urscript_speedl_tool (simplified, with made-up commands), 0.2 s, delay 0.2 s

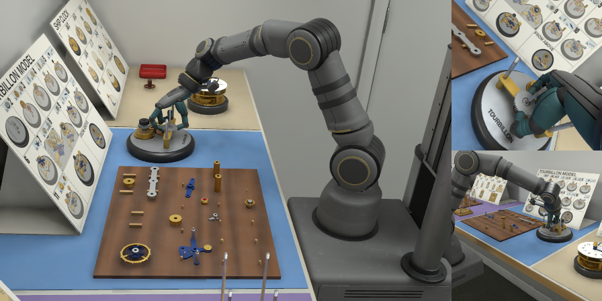R -105 579 1159, 3 98 -17, -97 -1 -23, 21, tips 14 16 91, 14 62 91, 5 38 53. Base. Camera 1477, 3 47 88, 100 -6 0

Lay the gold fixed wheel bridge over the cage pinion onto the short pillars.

speedl(in_tool([-0.003, 0.003, -0.008, 0.00, 0.00, 0.00]), a=5)
rq_move(179)
set_thumb([0.000, -0.015, 0.002])
set_index([-0.001, 0.022, 0.003])
set_middle([0.000, 0.000, 0.000])
set_base([0.000, 0.000, 0.00])
